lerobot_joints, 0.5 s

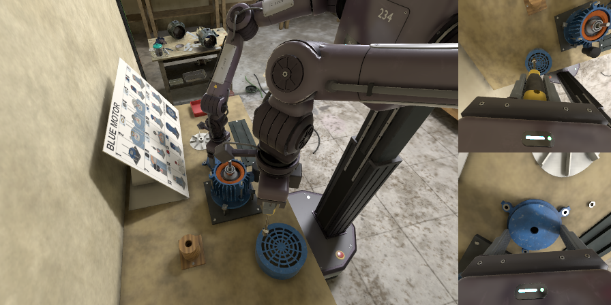R joints 71 26 -123 70 -46 -3 3, 474 -192 27, 0 0 -100, -72 -70 0, 96. L joints 131 48 -131 113 -72 21 124, 448 247 386, -1 -1 -100, -42 -91 1, 32. Torso joints 912. Base. Camera 577 473 821, -14 -65 -75, -97 25 -3
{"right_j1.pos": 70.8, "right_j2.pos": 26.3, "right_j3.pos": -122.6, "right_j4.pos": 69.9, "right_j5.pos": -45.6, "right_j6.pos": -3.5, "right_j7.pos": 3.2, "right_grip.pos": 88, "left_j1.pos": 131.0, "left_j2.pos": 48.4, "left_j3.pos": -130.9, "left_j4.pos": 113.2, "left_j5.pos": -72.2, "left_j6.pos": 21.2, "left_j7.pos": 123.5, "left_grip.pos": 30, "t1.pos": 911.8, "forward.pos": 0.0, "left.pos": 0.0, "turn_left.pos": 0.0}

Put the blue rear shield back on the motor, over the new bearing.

{"right_j1.pos": 76.3, "right_j2.pos": 30.6, "right_j3.pos": -120.5, "right_j4.pos": 79.1, "right_j5.pos": -50.8, "right_j6.pos": -5.1, "right_j7.pos": 5.8, "right_grip.pos": 79, "left_j1.pos": 131.2, "left_j2.pos": 48.6, "left_j3.pos": -130.8, "left_j4.pos": 113.4, "left_j5.pos": -72.3, "left_j6.pos": 21.1, "left_j7.pos": 123.6, "left_grip.pos": 0, "t1.pos": 912.0, "forward.pos": 0.0, "left.pos": 0.0, "turn_left.pos": 0.0}
